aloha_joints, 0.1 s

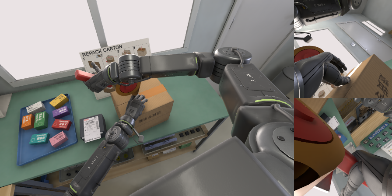R joints 70 42 -83 114 -134 35 103, 558 -14 1185, 93 29 -21, -36 76 -54, 20, tips -10 -9 99, 14 24 72, 5 24 68, -7 20 67, -15 29 70. L joints 16 6 -57 89 -48 -6 64, 455 -185 1038, 51 -62 -60, -36 47 -80, 18, tips 13 -22 105, 18 -53 106, 4 -53 105, -11 -53 102, -32 -53 90. Torso joints 911. Base. Head -26 53. Camera 119 -35 1572, 54 -26 -80, -44 -90 0
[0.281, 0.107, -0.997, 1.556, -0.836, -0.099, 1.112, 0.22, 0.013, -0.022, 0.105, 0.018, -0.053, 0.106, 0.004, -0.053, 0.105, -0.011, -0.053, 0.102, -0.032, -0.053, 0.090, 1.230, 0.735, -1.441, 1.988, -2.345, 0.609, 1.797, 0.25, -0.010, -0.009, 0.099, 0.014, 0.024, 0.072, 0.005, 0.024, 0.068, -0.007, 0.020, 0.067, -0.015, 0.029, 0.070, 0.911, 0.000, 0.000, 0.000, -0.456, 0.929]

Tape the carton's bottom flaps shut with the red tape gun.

[0.287, 0.100, -1.003, 1.545, -0.832, -0.100, 1.112, 0.49, 0.005, -0.001, 0.104, 0.018, -0.053, 0.106, 0.004, -0.054, 0.105, -0.010, -0.054, 0.102, -0.016, -0.055, 0.091, 1.240, 0.759, -1.439, 1.991, -2.296, 0.595, 1.776, 0.00, -0.008, 0.005, 0.103, 0.013, 0.023, 0.072, 0.005, 0.023, 0.065, -0.008, 0.017, 0.057, -0.013, 0.024, 0.062, 0.911, 0.000, 0.000, 0.000, -0.457, 0.929]
